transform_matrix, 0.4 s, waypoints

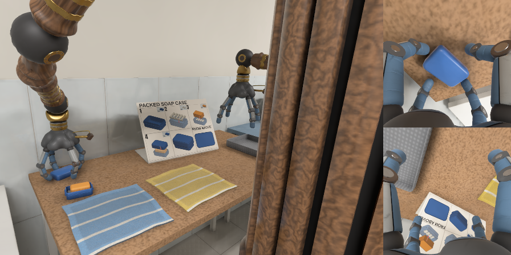R 631 -243 1031, 0 0 -100, 0 100 0, 195, tips 0 -110 179, 109 0 179, 0 109 179, -109 0 179. L 687 534 840, 0 0 -100, -79 -61 0, 102, tips 0 61 179, 60 0 179, 0 -61 179, -60 0 179. Base. Camera -315 385 1292, 89 -36 -27, -36 -93 4
right matrix: -1.000 0.000 -0.002 0.631 0.000 1.000 -0.001 -0.243 0.002 -0.001 -1.000 1.031; gripper: 0.195; thumb: 0.000 -0.110 0.179; index: 0.109 0.000 0.179; middle: 0.000 0.109 0.179; ring: -0.109 0.000 0.179
left matrix: 0.608 -0.794 -0.003 0.687 -0.794 -0.608 0.000 0.534 -0.002 0.002 -1.000 0.840; gripper: 0.102; thumb: 0.000 0.061 0.179; index: 0.060 0.000 0.179; middle: 0.000 -0.061 0.179; ring: -0.060 0.000 0.179
base: 0.000 0.000 0.000

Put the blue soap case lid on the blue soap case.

right matrix: -1.000 0.000 -0.001 0.631 0.000 1.000 0.000 -0.243 0.001 0.000 -1.000 1.031
left gripper: 0.088; thumb: 0.000 0.052 0.179; index: 0.052 0.000 0.179; middle: 0.000 -0.053 0.179; ring: -0.052 0.000 0.179
